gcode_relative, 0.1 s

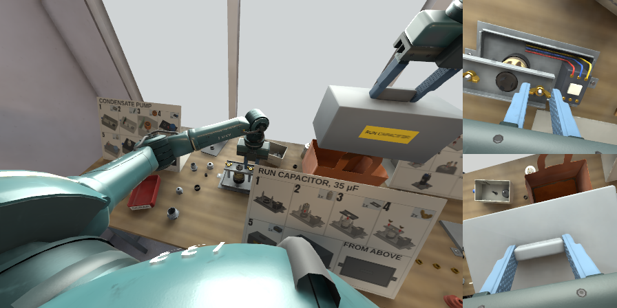R 511 -169 1293, 30 4 -95, 12 -99 0, 59. L 516 103 953, 0 -1 -100, 13 -99 1, 28. Base. Head 21 44. Camera 106 29 1419, 67 26 -69, 36 -93 0

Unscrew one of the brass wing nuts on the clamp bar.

T1 G91 G1 X0.0 Y0.0 Z0.0 A0.0 B0.0 C0.0 S49.6
T2 G91 G1 X0.0 Y0.0 Z0.0 A0.0 B0.0 C10.6 S0.0
